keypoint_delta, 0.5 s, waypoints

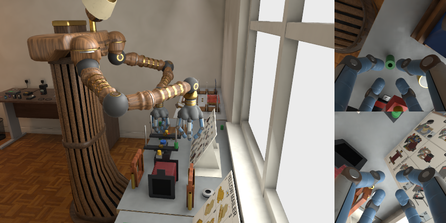R 112 596 1249, 0 100 0, 99 0 -15, 36, tips 0 -28 179, 28 0 179, 0 28 179, -28 0 179. L -69 756 1691, 0 100 0, 40 0 92, 38, tips 0 29 179, 29 0 179, 0 -29 179, -29 0 179. Base. Camera 835, -1 34 94, 100 2 0

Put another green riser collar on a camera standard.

R500500500t500500500i501500500m500500500r500500500 L500539500501500504498500496t500500500i500500500m500500500r500500500 B500500500
